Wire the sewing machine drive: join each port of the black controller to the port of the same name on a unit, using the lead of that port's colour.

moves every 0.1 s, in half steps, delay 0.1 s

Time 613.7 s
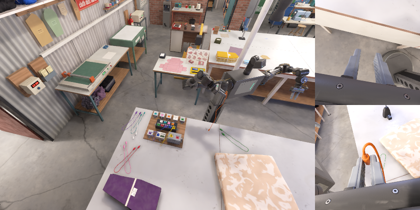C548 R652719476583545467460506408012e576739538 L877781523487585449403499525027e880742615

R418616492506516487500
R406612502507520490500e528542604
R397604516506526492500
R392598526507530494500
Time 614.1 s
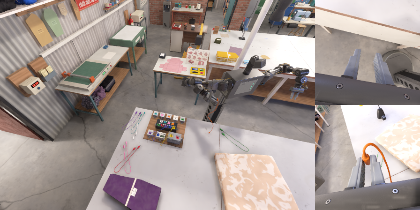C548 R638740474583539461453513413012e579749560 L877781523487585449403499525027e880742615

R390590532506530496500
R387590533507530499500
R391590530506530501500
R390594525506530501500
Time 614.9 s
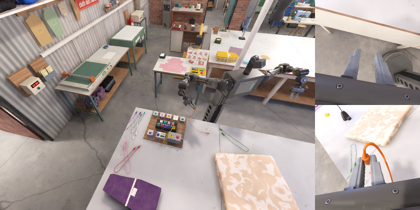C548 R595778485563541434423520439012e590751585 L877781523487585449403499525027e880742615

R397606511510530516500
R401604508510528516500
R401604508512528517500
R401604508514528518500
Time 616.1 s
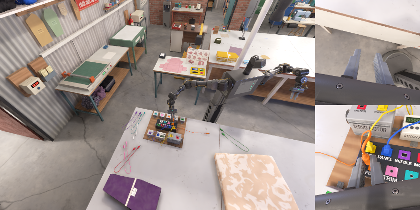C548 R545841492514567427402501482012e587766571 L877781523487585449403499525027e880742615

R499532497502502501500
R501512498
R501500498
hold
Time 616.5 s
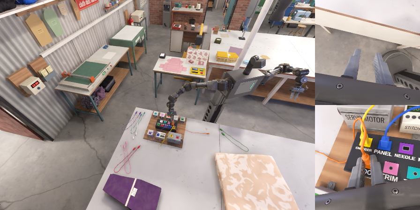C548 R544849491513568428401500483012e587770567 L877781523487585449403500525027e880742615

hold
hold
hold
hold
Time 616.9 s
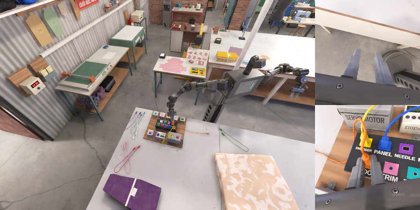C548 R544849491513568428401500483012e586770567 L877781523487585449403499525027e880742615

R499498502
hold
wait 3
R501502498
R501506498
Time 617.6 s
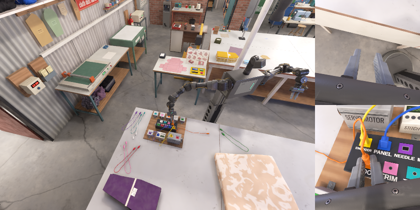C548 R544849491513568428401500483012e586770567 L877781523487585449403500525027e880742615

R500510496
R500512496
R500512496
R502512496
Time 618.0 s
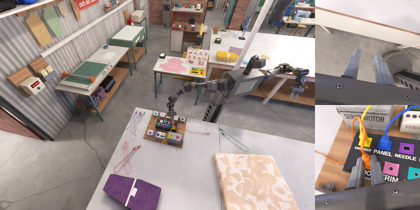C548 R544851491513568428401500483012e586771566 L877781523487585449403499525027e880742615

R501512498
R500512500
R500510500
R500510500
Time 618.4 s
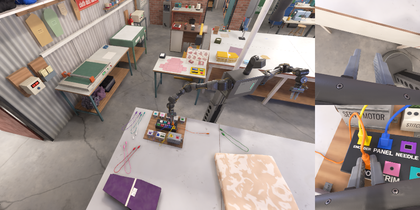C548 R544853490513568428402500483012e586772565 L877781523487585449403499525027e880742615

R499512502
R499514502
R499516502
R499518502
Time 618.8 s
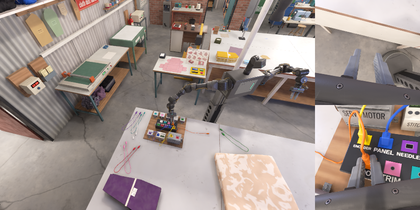C548 R544854490513567427402500483012e587773564 L877781523486585449403499525027e880741615

R499522502
R499524502
R500526500
R500522500
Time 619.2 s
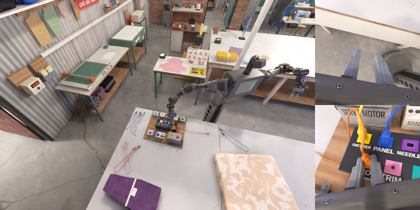C548 R544856490512567427402499483012e587775563 L877781523486585449403499525027e880741615

R499524502
R499522502
R499518502
R499512502
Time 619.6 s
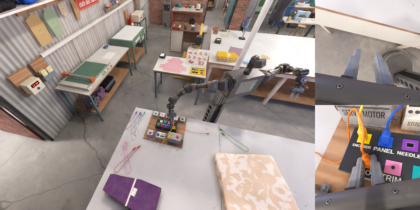C548 R544856490512566426401499483012e587775562 L878782523486585449403499525027e880741615

R500508500
R500502500
R500500500
R500498500
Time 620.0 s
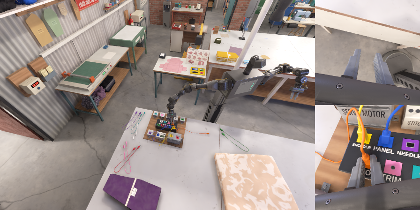C548 R544856490513568428401500483012e587774563 L877781523487585449403499525027e880742615

hold
hold
R500500500500500500515
R499498502
R497484512
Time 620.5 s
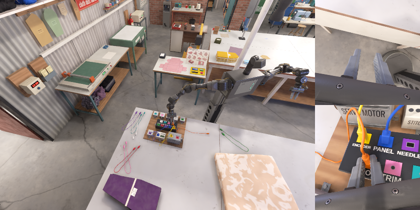C548 R544856490513568428401500483012e587774563 L877781523487585449403500525027e880742615

R495464524
R494432531
R496402527
R498378519e504438553
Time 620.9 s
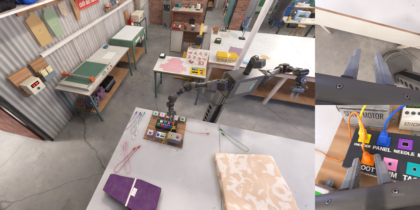C548 R543849494513568428401500483027e587769568 L876781523487585449403500525027e880742615

R501366512e506436547
R501364507e505428540
R500364504
R498372504
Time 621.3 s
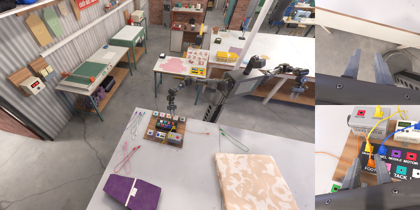C548 R543824497512569428401500483027e587756578 L877781523487585449403500525027e880741615

R498384504
R501412503
R501440503
R500470500
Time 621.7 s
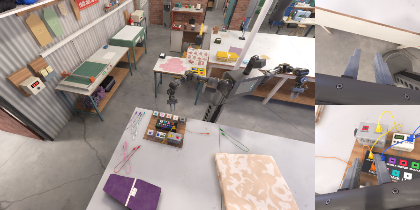C548 R543801498512569428401500483027e588743582 L877781523487585449403500525027e880742615

R498488499
hold
hold
hold
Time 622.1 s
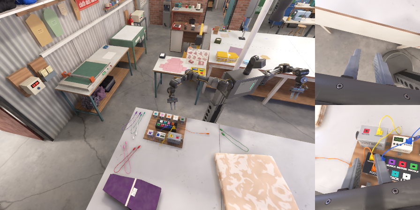C548 R543797498513568428401500483027e588741582 L877781523487585449403500525027e880742615

hold
hold
R502500501
hold
hold
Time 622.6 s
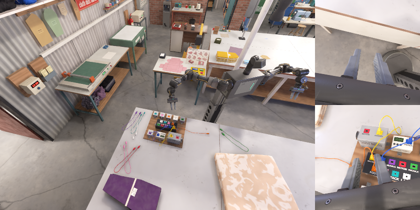C548 R543797498513568428401500483027e588741582 L877781523487585449403499525027e880742615

hold
R500504500 L500504500
R500514500e500518500 L500514500e500516500
R500530500e500534500 L500530500e500532500
R500546500e502548501 L500546500e500548500
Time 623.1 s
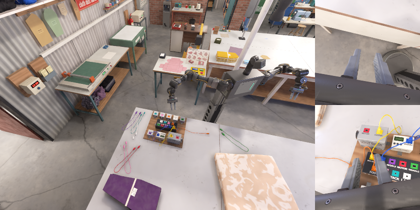C548 R543799498513568428401500483027e588742582 L877783523487585449403500525027e880742615

R500556500e500554500 L500556500e499552502
R500562500e500558500 L500562500e498554504
R500556500e500554500 L500558500e499552502
R500552500e500550500 L500552500e500550500
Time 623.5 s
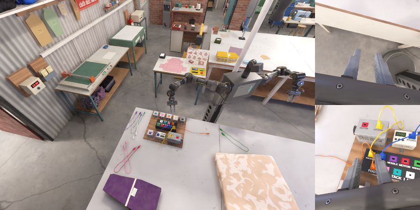C548 R543811498513568428401500483027e588752582 L877794523487585449403499525027e879752616

R500548500e500548500 L500548500e500548500
R500548500e500548500 L500548500e500548500
R500542500e502546501 L500542500e501548498
R500532500e499538502 L500532500e503544495
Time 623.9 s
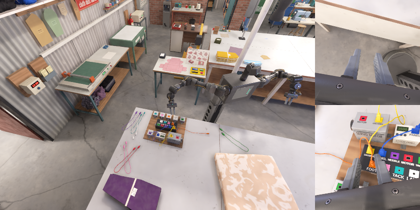C548 R543820498513568428401500483027e588762582 L877804523487585449403500525027e879762616

hold
hold
hold
hold
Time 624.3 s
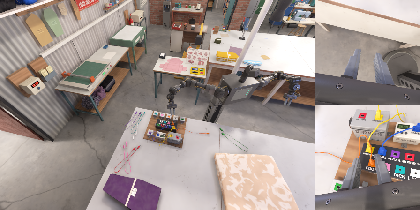C548 R543823498513568428401500483027e588767582 L877807523487585449403500525027e880767615

R500502500
hold
R508502497500494504500
R519504493499484511500
R536508489500470520500
R552510483498454528500
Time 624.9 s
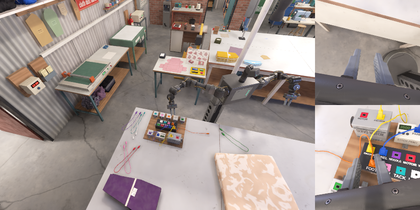C548 R544823498514569429402497478027e588766583 L877807523487585449403500525027e880767615

R568512479494442535500
R575516478491434538500
R577518477487430541500
R577518477485428541500
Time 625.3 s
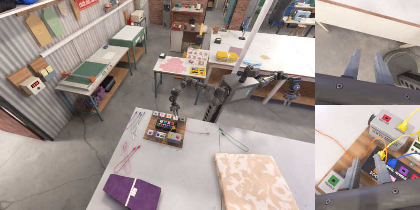C548 R556826494524570433419476446027e588763582 L877807523487585449403500525027e880767615

R576520476483430541500
R577522477482430538500
R576524476478430536500
R573524477475430535500
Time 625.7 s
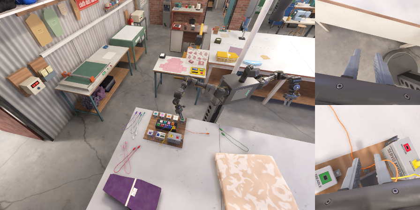C548 R572830489535571439463451421027e587759580 L877807523487585449403500525027e880767615

R573526477473430534500
R575526478469428532500
R575526478468428529500e483502461
R576526476468428529500e481506460
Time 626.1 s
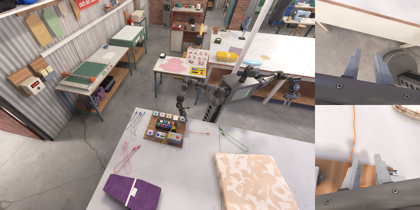C548 R586835485546571446514434426027e584758574 L877807523487585449403500525027e880767615

R574526475468430529500e481500451
R570524478467430528500e482496449
R569520480465430528500
R568518479461432526500
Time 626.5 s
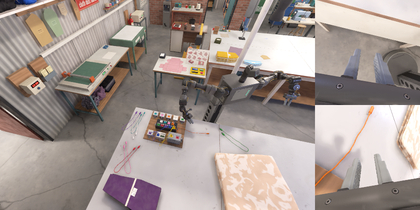C548 R601840480556570456557429459027e581758565 L877807523487585449403500525027e880767615

R567518481458434522500
R567518481457432517500
R565520480456432514500
R566520478456430514500 L500500500
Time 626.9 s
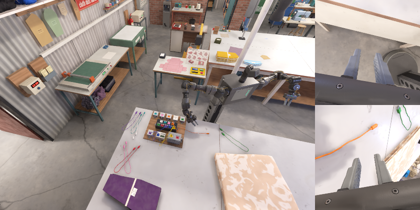C548 R614843476564568465575435510027e578758554 L877807523487585449403499525027e880767615

R565518480456432514500e489512435
R565518480454434513500e493518435
R564516482452434513500
R562518481450434512500
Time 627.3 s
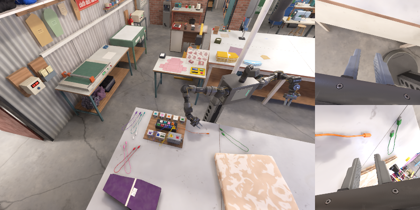C548 R627847472572566476564453561027e576760541 L877807523487585449403499525027e880767615

R562518481450434507500
R560518480451434501500
R554532484455442496500
R544558486463452494500
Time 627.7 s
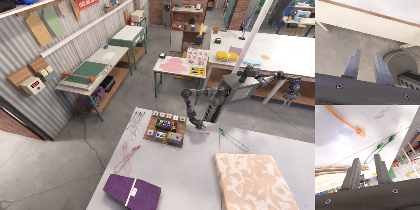C548 R639851469577563488529482594027e576763526 L877807523487585449403499525027e880767615

R528572491476468495500
R513564495488482497500
R502544501
R499520502
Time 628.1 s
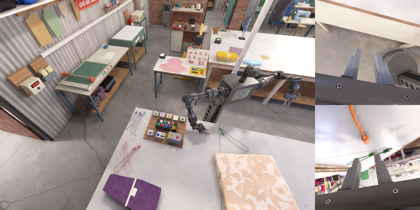C548 R646863466581559496505500600027e579769510 L877807523487585449403499525027e880767615

hold
hold
hold
hold
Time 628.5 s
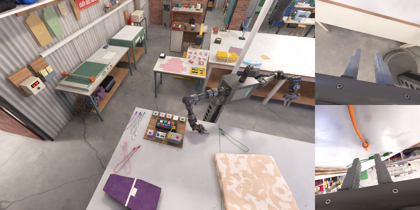C548 R646865467581559497504500600027e580770508 L877807523487585449403499525027e880767615

hold
hold
R498498499
hold
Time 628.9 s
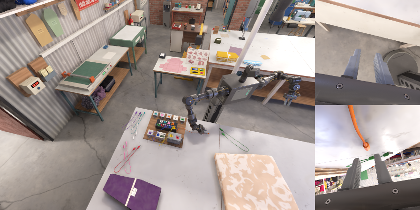C548 R646865467581559497504500600027e580770508 L877807523487585449403500525027e880767615

hold
hold
R521516499
R538530500
R539542501
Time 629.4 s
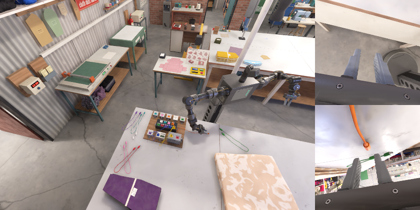C548 R647866466581559496504500600027e580771508 L877807523487585449403500525027e880767615

R525542499499502502473
R510530498
hold
hold
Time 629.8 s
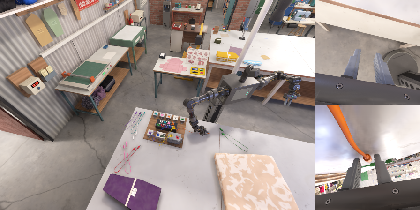C548 R652873466581559496505500600020e583775501 L877807523487585449403499525027e880767615

hold
hold
hold
hold
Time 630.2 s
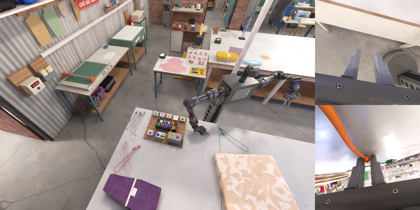C548 R652873466580559496505500600012e583775501 L877807523487585449403499525027e880767615

R500492500502502501500
R496450494511512505500
R494402490524524509500
R489366486541540513500e471448595
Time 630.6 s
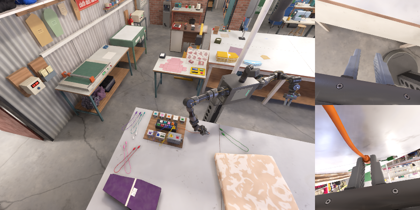C548 R652868465579561494510496599012e582773503 L877807522487585449403500525027e880767615

R485356484551550513500e479462592
R475354482558556512500e484476576
R466360484560558509500e490486559
R447376490557562505500
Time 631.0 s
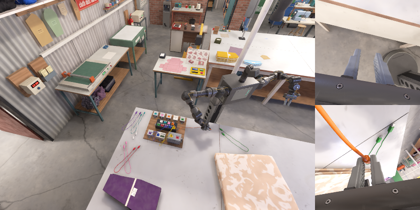C548 R648840462571570492544466583012e577765521 L877807523487585449403499525027e880767615

R428392497556566504500
R403418509551570504500
R387440519546572506500
R372460528543576507500
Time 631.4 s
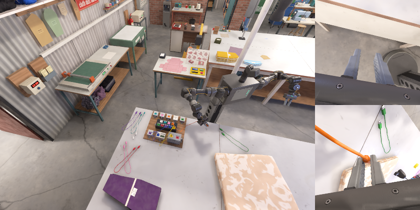C548 R633821463563576487574446540012e576762532 L877807523487585449403499525027e880767615

R366472531542576505500e506460563
R364484535539576501500e510440562
R364492539537576497500
R362498548533580496500
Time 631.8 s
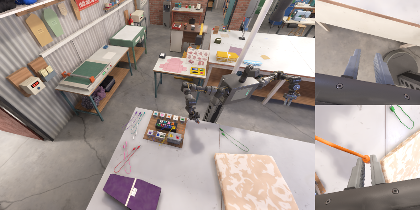C548 R607815469553582479581444483012e577755545 L877807523487585449403500525027e880767615

R364504553530580492500e515462552
R364512557527582491500
R368518559524580491500
R373522562523582489500
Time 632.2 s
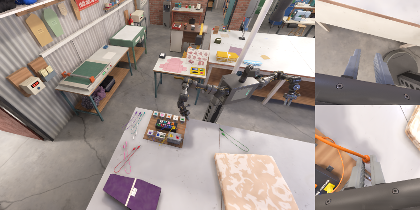C548 R580816480543585469554448434012e580747555 L877807523487585449403499525027e880767615

R381524563521582488500
R391528566521582483500
R404530567521580483500
R417534567521580479500
